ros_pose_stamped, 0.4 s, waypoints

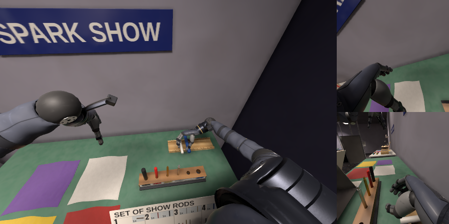R 414 -318 942, -34 60 -72, 73 65 20, 32, tips 15 23 124, 21 70 126, 4 71 125, -13 71 122, -27 72 110. L 517 47 1204, 0 0 -100, -100 0 0, 96, tips 15 12 123, 21 -106 124, 4 -106 125, -13 -107 122, -28 -104 102. Base. Head -30 40. Camera 123 -43 1551, 66 -39 -64, -50 -86 0
right_pose: {position: {x: 0.4138, y: -0.3176, z: 0.9420}, orientation: {x: -0.347, y: -0.861, z: -0.233, w: 0.290}}
right_gripper: {position: 0.0323}
right_thumb: {thumb_x: 0.0148, thumb_y: 0.0233, thumb_z: 0.1242}
right_index: {index_x: 0.0211, index_y: 0.0703, index_z: 0.1255}
right_middle: {middle_x: 0.0042, middle_y: 0.0707, middle_z: 0.1255}
right_ring: {ring_x: -0.0129, ring_y: 0.0707, ring_z: 0.1217}
right_little: {little_x: -0.0273, little_y: 0.0723, little_z: 0.1096}
left_pose: {position: {x: 0.5174, y: 0.0474, z: 1.2039}, orientation: {x: -0.707, y: 0.707, z: 0.000, w: 0.000}}
left_gripper: {position: 0.0960}
left_thumb: {thumb_x: 0.0151, thumb_y: 0.0120, thumb_z: 0.1231}
left_index: {index_x: 0.0211, index_y: -0.1057, index_z: 0.1242}
left_middle: {middle_x: 0.0040, middle_y: -0.1062, middle_z: 0.1253}
left_ring: {ring_x: -0.0125, ring_y: -0.1069, ring_z: 0.1216}
left_little: {little_x: -0.0281, little_y: -0.1044, little_z: 0.1022}
base: {forward: 0.0000, left: 0.0000, turn_left: 0.000}
head: {pan: -0.529, tilt: 0.699}

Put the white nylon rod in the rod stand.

right_pose: {position: {x: 0.4356, y: -0.3311, z: 0.9332}, orientation: {x: -0.312, y: -0.915, z: -0.161, w: 0.198}}
right_gripper: {position: 0.0324}
right_thumb: {thumb_x: 0.0150, thumb_y: 0.0236, thumb_z: 0.1242}
right_index: {index_x: 0.0211, index_y: 0.0707, index_z: 0.1255}
right_middle: {middle_x: 0.0043, middle_y: 0.0708, middle_z: 0.1254}
right_ring: {ring_x: -0.0129, ring_y: 0.0708, ring_z: 0.1217}
right_little: {little_x: -0.0273, little_y: 0.0725, little_z: 0.1096}
left_pose: {position: {x: 0.5175, y: 0.0476, z: 1.2038}, orientation: {x: -0.707, y: 0.707, z: 0.000, w: 0.000}}
